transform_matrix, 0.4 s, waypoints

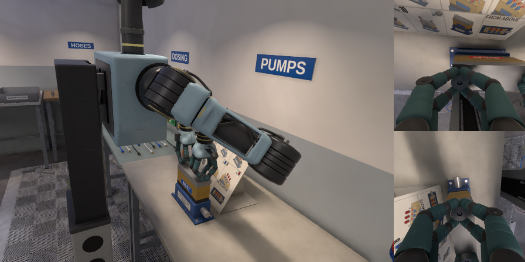R 271 -71 976, 0 0 -100, -99 12 0, 0, tips 19 -8 130, 19 8 130, -19 8 130, -19 -7 130. L 271 65 976, 0 0 -100, 2 -100 0, 0, tips 19 7 130, 19 -8 130, -19 -8 130, -19 8 130. Base. Camera -144 -723 1410, 48 82 -32, 87 -49 5
right matrix: -0.124 -0.992 -0.002 0.271 -0.992 0.124 0.002 -0.071 -0.002 0.002 -1.000 0.976; gripper: 0.000; thumb: 0.019 -0.008 0.130; index: 0.019 0.008 0.130; middle: -0.019 0.008 0.130; ring: -0.019 -0.007 0.130
left matrix: 1.000 0.022 0.000 0.271 0.022 -1.000 0.003 0.065 0.000 -0.003 -1.000 0.976; gripper: 0.000; thumb: 0.019 0.007 0.130; index: 0.019 -0.008 0.130; middle: -0.019 -0.008 0.130; ring: -0.019 0.008 0.130
base: 0.000 0.000 0.000

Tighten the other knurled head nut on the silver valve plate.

right matrix: -0.851 -0.525 0.000 0.271 -0.525 0.851 0.002 -0.072 -0.001 0.002 -1.000 0.976; gripper: 0.003; thumb: 0.019 -0.011 0.130; index: 0.019 0.010 0.130; middle: -0.019 0.010 0.130; ring: -0.019 -0.010 0.130
left matrix: 0.662 -0.749 0.002 0.271 -0.749 -0.662 0.003 0.065 -0.001 -0.004 -1.000 0.977; gripper: 0.012; thumb: 0.018 0.016 0.131; index: 0.019 -0.016 0.131; middle: -0.019 -0.016 0.131; ring: -0.019 0.016 0.131
